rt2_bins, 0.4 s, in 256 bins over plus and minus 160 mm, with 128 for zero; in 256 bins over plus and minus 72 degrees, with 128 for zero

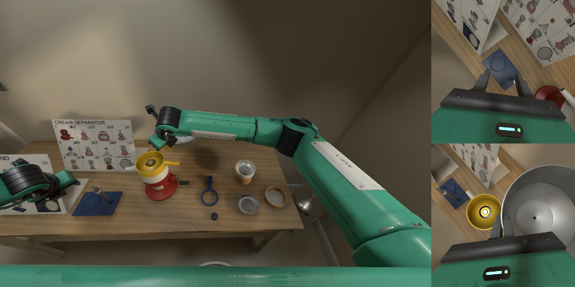R 577 229 304, 35 42 -84, 84 -54 8, 4. L 419 571 223, 37 34 -87, 69 -72 1, 56. Base. Camera 136 5 763, 70 0 -72, 1 -100 0

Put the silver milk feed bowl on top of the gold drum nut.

0 115 136 141 128 128 133 254 128 128 128 128 128 128 124 128 128 128
